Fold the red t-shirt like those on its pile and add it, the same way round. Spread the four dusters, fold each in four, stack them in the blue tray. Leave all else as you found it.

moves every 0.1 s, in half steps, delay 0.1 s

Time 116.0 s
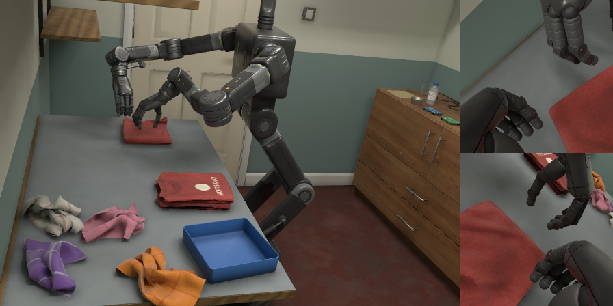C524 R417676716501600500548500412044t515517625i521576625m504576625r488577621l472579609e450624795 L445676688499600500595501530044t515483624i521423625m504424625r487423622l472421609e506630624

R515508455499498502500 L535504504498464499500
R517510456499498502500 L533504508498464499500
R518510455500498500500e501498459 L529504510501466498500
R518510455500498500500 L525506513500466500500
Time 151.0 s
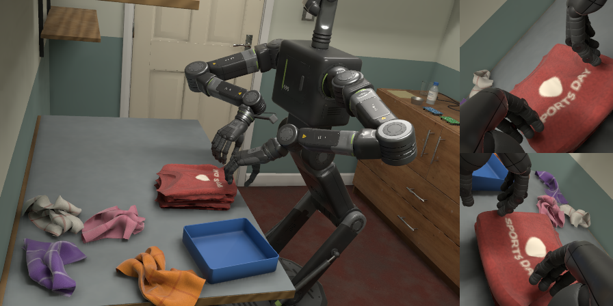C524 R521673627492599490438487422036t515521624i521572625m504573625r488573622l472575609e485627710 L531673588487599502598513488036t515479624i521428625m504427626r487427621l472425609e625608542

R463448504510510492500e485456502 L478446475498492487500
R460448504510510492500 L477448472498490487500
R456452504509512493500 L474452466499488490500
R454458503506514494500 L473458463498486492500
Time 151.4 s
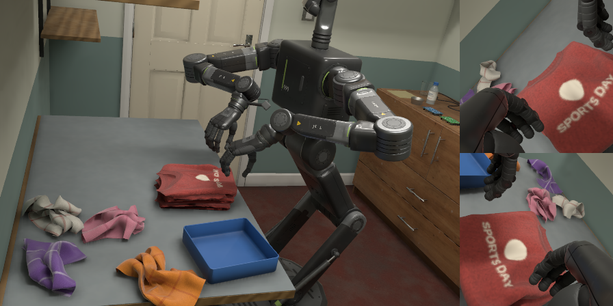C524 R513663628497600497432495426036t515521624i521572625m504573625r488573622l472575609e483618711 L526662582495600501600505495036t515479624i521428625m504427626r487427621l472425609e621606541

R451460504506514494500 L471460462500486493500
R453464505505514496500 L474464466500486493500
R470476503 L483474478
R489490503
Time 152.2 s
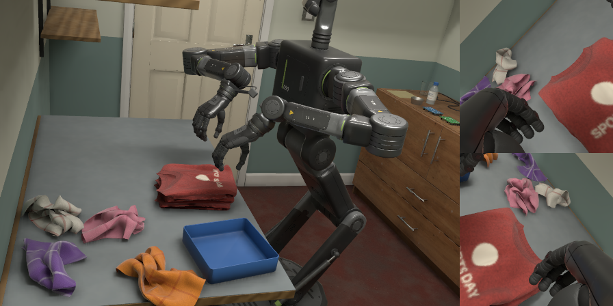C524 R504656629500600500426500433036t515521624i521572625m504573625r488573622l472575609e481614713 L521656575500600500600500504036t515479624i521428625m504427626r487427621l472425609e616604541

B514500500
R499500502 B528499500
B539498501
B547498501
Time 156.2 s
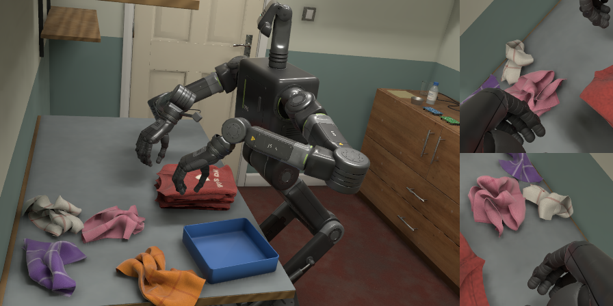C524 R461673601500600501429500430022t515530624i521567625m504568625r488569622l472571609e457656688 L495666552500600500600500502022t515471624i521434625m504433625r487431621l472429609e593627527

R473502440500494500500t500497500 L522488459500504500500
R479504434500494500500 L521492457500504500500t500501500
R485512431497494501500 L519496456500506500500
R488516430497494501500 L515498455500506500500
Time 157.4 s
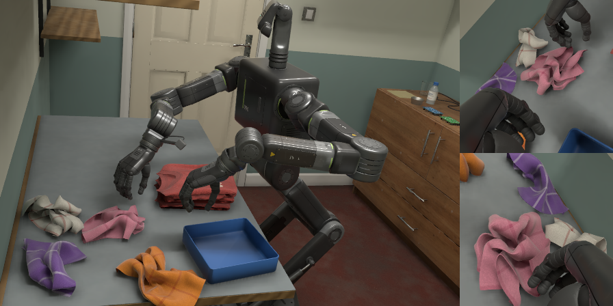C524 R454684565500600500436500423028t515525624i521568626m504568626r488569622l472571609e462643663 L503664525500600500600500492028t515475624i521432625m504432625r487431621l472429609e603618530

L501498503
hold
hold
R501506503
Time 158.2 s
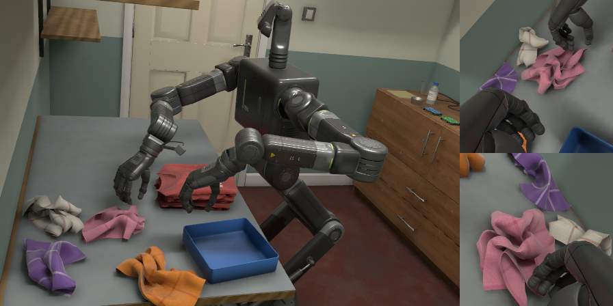C524 R454689565500600500435500424028t515525624i521568626m504568626r488569622l472571609e462642663 L503664525501600500600499492028t515475624i521432625m504432625r487431621l472429609e603619530

R502526504500504500500e502496497
R502524504e505506496
R503520502500502500500
R501512503
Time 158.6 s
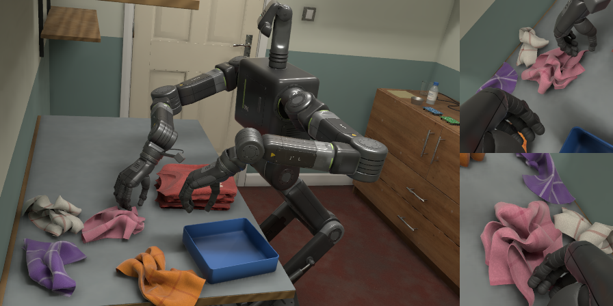C524 R454694565500600500433500426028t515525624i521568626m504568626r488569622l472571609e462642663 L503664525501600500600499492028t515475624i521432625m504432625r487431621l472429609e603618530

R501502503
R501498503
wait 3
R501500503
R501502503
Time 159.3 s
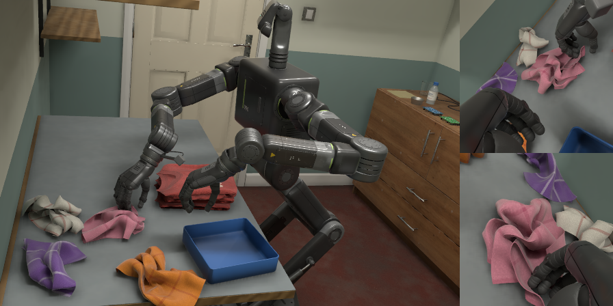C524 R454695565500600500433500426028t515525624i521568626m504568626r488569622l472571609e462643663 L503664525501600500600499492028t515475624i521432625m504432625r487431621l472429609e603618530

R501504503
R501504503
hold
hold
hold
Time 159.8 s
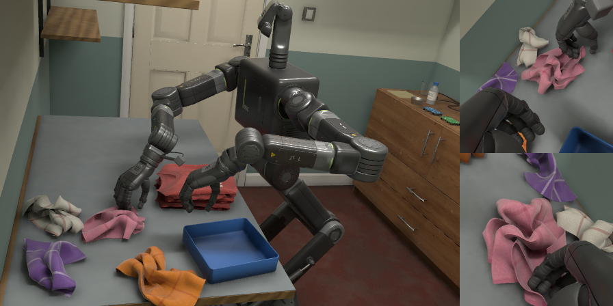C524 R454695565500600500433500426028t515525624i521568625m504568626r488569622l472571609e462643663 L503664525501600500600499492028t515475624i521432625m504432625r487431621l472429609e603618530

Rt500505500i500495500m500494499r500495500l500495500
hold
Rt500505500i500495500m500494500r500495500l500495500
Rt500504500i500493500m500495500r500495500l500495500
Rt500504500m500495500r500495500l500494500
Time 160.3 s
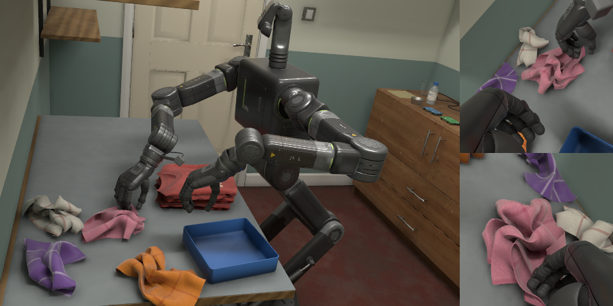C524 R454695565499600500433499426017t515531624i521565626m504561625r488563622l472565609e462643663 L503664525501600500600499492028t515475624i521432625m504432625r487431621l472429609e603618530

Rt500504500i500498499m500495500r500495500l500494500
Rt500504500m500495500r500495500l500494500
Rt500504500m500495500r500495500l500494500
Rt500505500m500495500r500495500l500494500
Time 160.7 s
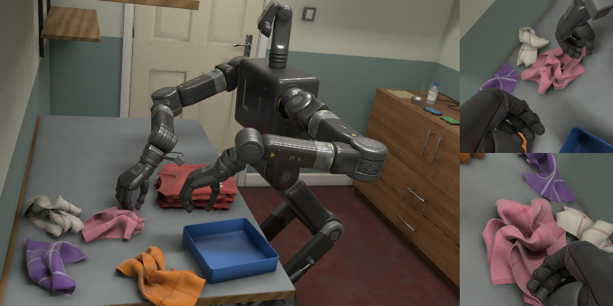C524 R454695565499600500433499426009t515535624i521564625m504555625r488556622l472557610e462643663 L503664525501600500600499492028t515475624i521432625m504432625r487431621l472429609e603618530

Rt500505500m500495500r500495500l501494500
Rt500505500i501500500m500495500r500495500l501494500
Rt500505500i501500500m500494500r500495500
Rt500506500i500500501r500495500
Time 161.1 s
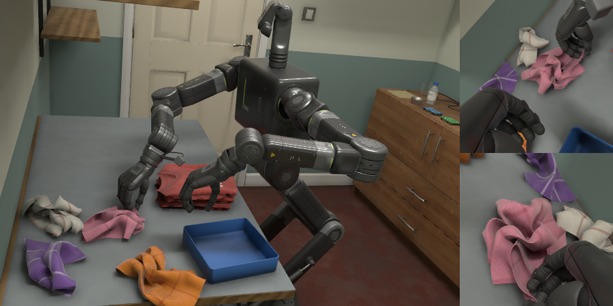C524 R454695565499600500433500426003t515539625i522564625m504551627r487550622l473550610e462643663 L503664525501600500600499492028t515475624i521432625m504432625r487431621l472429609e603618530

Rt500507499i499500500
Rt499507499
Rt500510496i500494498m500494497r500501500l500501500
Rt502525488i500486496m501490494
Rt505537479i499480493m501486492
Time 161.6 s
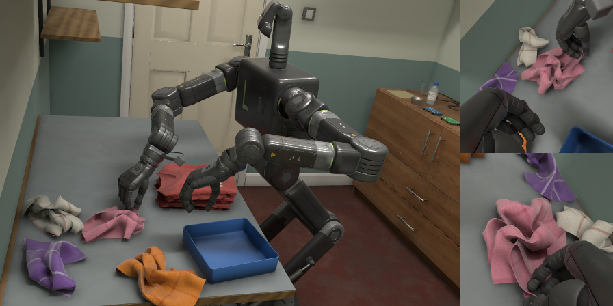C524 R454695565500600500433500426000t515543625i521563625m504549627r487548622l473550609e462643663 L503664525500600500600500492028t515475624i521432625m504432625r487431621l472429609e603618530

Rt505539477i499480492m501486492
hold
hold
R501502503
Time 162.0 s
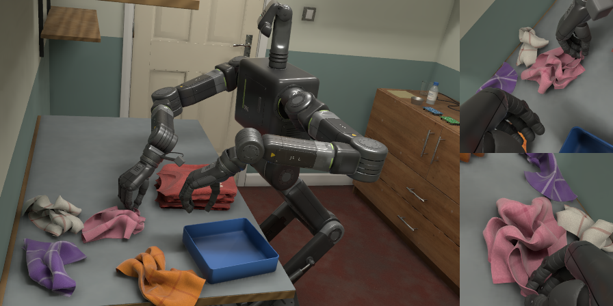C524 R454696565500600500433500426000t516546624i523559624m504549627r487549622l473550610e462643663 L503664525501600500600499492028t515475624i521432625m504432625r487431621l472429609e603618530

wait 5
R501504503
R501502503
hold
hold
hold
R497486510500496500500
R493472517500490500500
R487460522498486499500e473472526
R485456529498484499500e470468531
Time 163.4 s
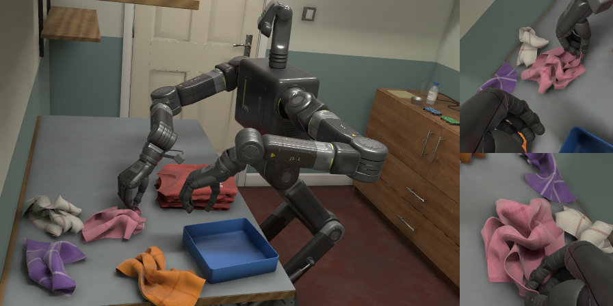C524 R453693567500600500436500423000t516546624i523559624m504549627r487549622l473550610e459641666 L503664525501600500600499492028t515475624i521432625m504432625r487431621l472429609e603618530

R482460534500484500500
R480468537501482498500
R477476542501482498500
R474478545500482500500
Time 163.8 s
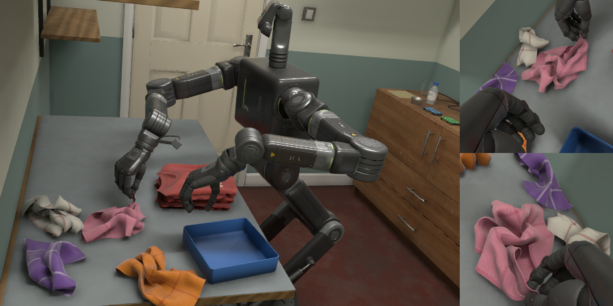C524 R450686573500600500446500416000t516547624i523559624m504549627r487549622l473550610e454637675 L503664525501600500600499492028t515475624i521432625m504432625r487431621l472429609e603618530

R471478548500484500500
R471480553500484500500t504535478
R468482558500484500500
R467486560500482500500e480488558
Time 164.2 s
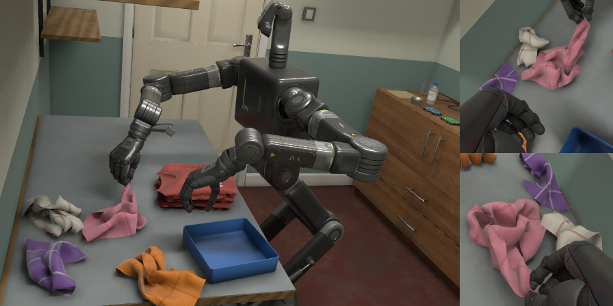C524 R444682583500600500456500410000t517547624i523559624m504549627r487549622l473550610e449636686 L503664525501600500600499492028t515475624i521432625m504432625r487431621l472429609e603618530

R467486560499484497500
R468490558501484498500
R469490556500486500500
R470494554500486500500
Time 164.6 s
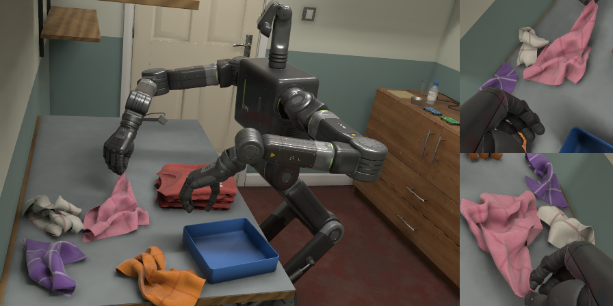C524 R437680595500600500467500406000t517547623i523559624m504549627r487549622l473550610e446634698 L503664525501600500600499492028t515475624i521432625m504432625r487431621l472429609e603618530

R472496551500488500500
R476498544500490500500
R485498529
hold
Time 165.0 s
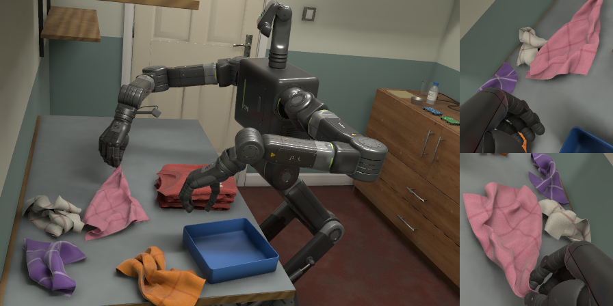C524 R432680604500600500474500403000t517547623i523559624m504549627r487549622l473550610e446634706 L503664525501600500600499492028t515475624i521432625m504432625r487431621l472429609e603618530

hold
hold
hold
hold
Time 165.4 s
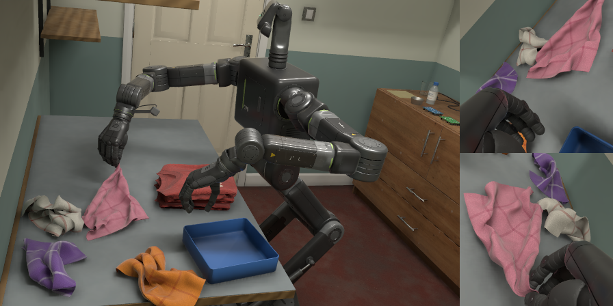C524 R431680604500600500474500403000t517547623i523559624m504549627r487549622l473550610e446634706 L503664525501600500600499492028t515475624i521432625m504432625r487431621l472429609e603618530

L485500514t500498500i500502500m500502500r500502500l500502500
L468506527t501495499
L453512537t500498500
L447514543
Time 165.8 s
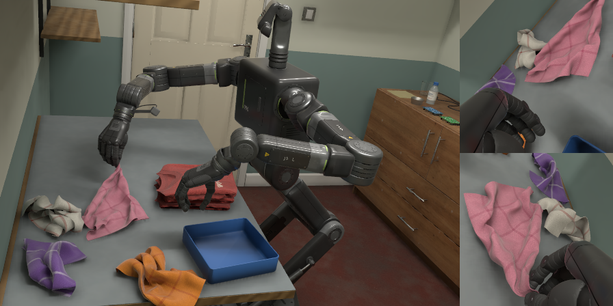C524 R431679605500600500474500403000t517547623i523559624m504549627r487549622l473550610e446634706 L497666529501600500600499492023t515471624i521434625m504434625r487433621l472431609e598623528

L442518547
L441522549499500502500
L439526552
L436528553
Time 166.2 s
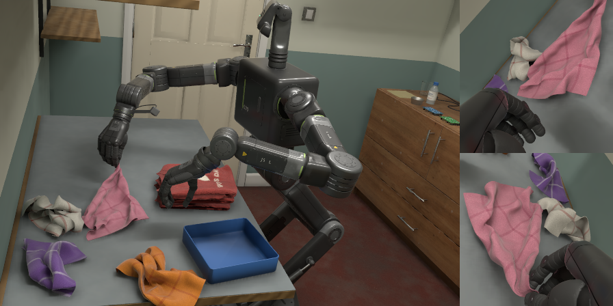C524 R431680604500600500474500403000t517547623i523559624m504549627r487549622l473550610e446634706 L485671539500600500600500492024t515472624i521434625m504434625r487433621l472431609e585632527

L438530554
L438532554
L441536553500498500500
L447538550500496500500
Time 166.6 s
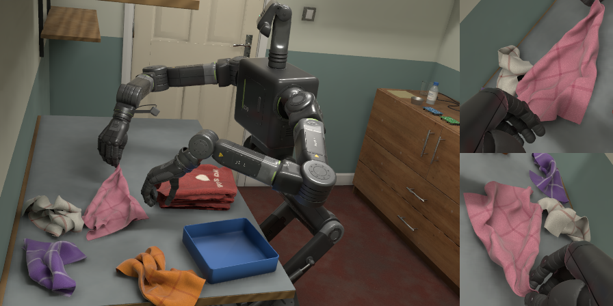C524 R431680604500600500474500403000t517547623i523559624m504549627r487549622l473550610e446634706 L473677548500600500600500492024t515472624i521434625m504434625r487433621l472431609e574639528

L452538546499496502500
L456536543e451526515
L461534538499498502500
L470528531
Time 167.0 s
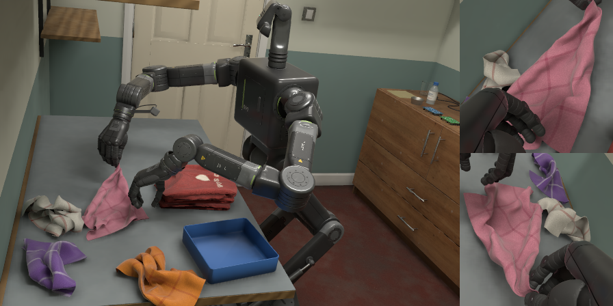C524 R431679604500600500474500403000t517547623i523559624m504549627r487549622l473550610e446634706 L463686558500600500600500495024t515472624i521434625m504434625r487433621l472431609e561647532

L483518520500498500500
hold
L501498503
hold
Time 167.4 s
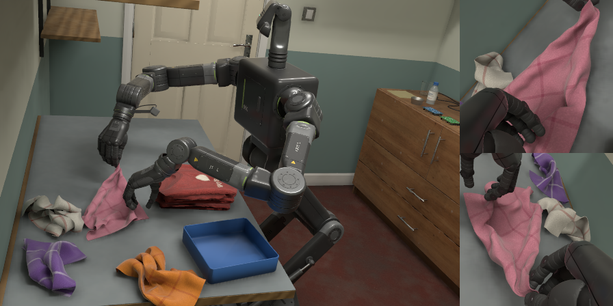C524 R431679604500600500474500403000t517547623i523559624m504549627r487549622l473550610e446634706 L460688560500600500600500496024t515472624i521434625m504434625r487433621l472431609e558649533

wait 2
L502504501
L500512500
L500520500
L501522503
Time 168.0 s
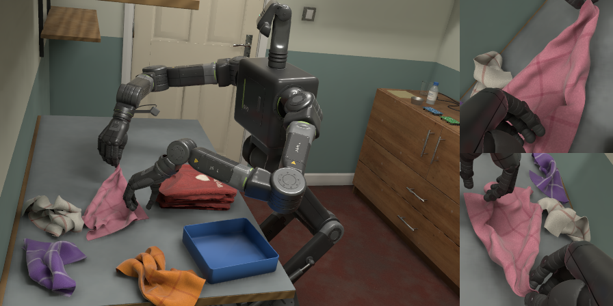C524 R431680605500600500474500403000t517547623i523559624m504549627r487549622l473550610e446634706 L460690560500600500600500496024t515472624i521434625m504434625r487433621l472431609e558650533

L502522501
L502518501
hold
L501502503
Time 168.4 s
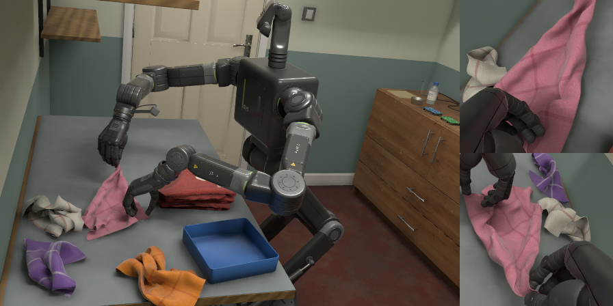C524 R431680605500600500474500403000t517547623i523559624m504549627r487549622l473550610e446634706 L460695560500600500600500496024t515472624i521434625m504434625r487433621l472431609e559652534

hold
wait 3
L501502503
L501504503m500499500
L501506503
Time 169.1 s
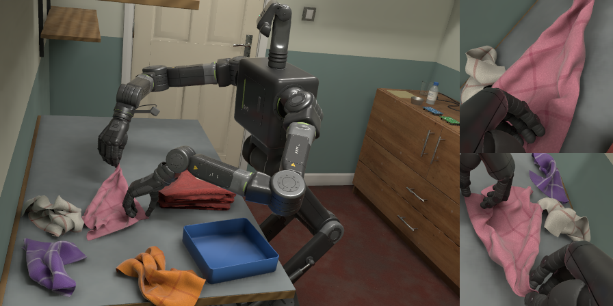C524 R431680605500600500474500403000t517547623i523559624m504549627r487549622l473550610e446634706 L460695560500600500600500496023t515472624i521434625m504434625r487433621l472431609e559652534

L502504501
L502506501
hold
Li501499501
hold
Lm500498501
hold
Li500497501
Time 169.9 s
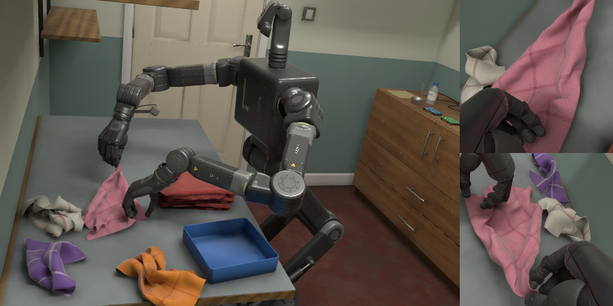C524 R431680605500600500474500403000t517547623i523559624m504549627r487549622l473550610e446634705 L460696560499600500600501496024t515473625i521435625m504434625r487433621l472431609e559652534

Li500497500
hold
Lt500497500i500502500m500502500r500502500l500503500
L499506502t500494500i500503500m500505500r500504500l500505500
L496506502i500504500r500505500l500505500
L496506502t500498499i500505500m500505500r500505500l500506500
L495506501m500505500r500505500l500506500
L495504501i500505500m500505500r500505500l500506500
